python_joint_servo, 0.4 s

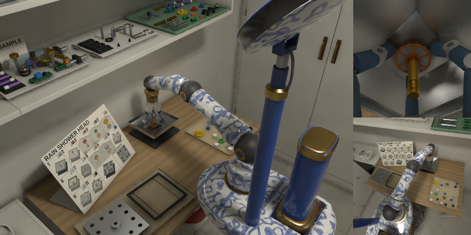R joints 10 68 -3 46 3 67 -31, 685 -122 64, 0 0 -100, 95 32 0, 52, tips 0 -33 146, 31 17 147, -29 16 147. Torso joints 578. Base. Camera -332 851 1118, 53 -61 -59, -76 -65 -2
arm.servo_j([0.173, 1.184, -0.054, 0.799, 0.057, 1.161, -0.537])
arm.gripper.move(0.052)
arm.move_thumb(0.000, -0.033, 0.146)
arm.move_index(0.031, 0.017, 0.147)
arm.move_middle(-0.029, 0.016, 0.147)
torso.move(0.578)
base.move(0.000, 0.000, 0.000)

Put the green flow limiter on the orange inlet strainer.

arm.servo_j([0.173, 1.150, -0.054, 0.795, 0.056, 1.198, -0.536])
arm.gripper.move(0.055)
arm.move_thumb(0.000, -0.036, 0.146)
arm.move_index(0.031, 0.018, 0.147)
arm.move_middle(-0.031, 0.018, 0.147)
